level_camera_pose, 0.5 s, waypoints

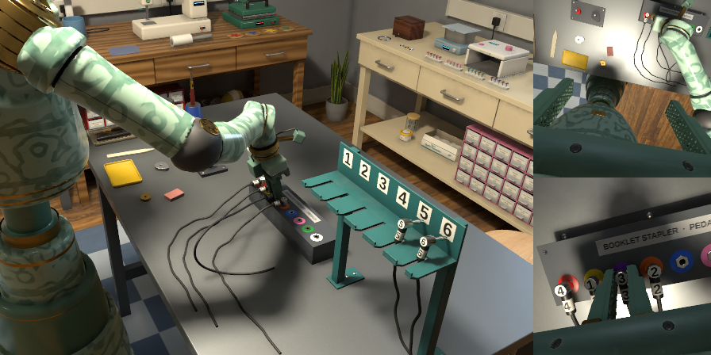R 35 691 1078, 22 97 12, 49 0 -87, 13. L -155 186 1139, 1 100 0, 49 0 -87, 110. Camera 760, 1 52 86, 100 -2 0
R509673519522597512549500413013 L461547535501600500549500413110

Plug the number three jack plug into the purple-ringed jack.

R509672519522597513549500413028 L461546534
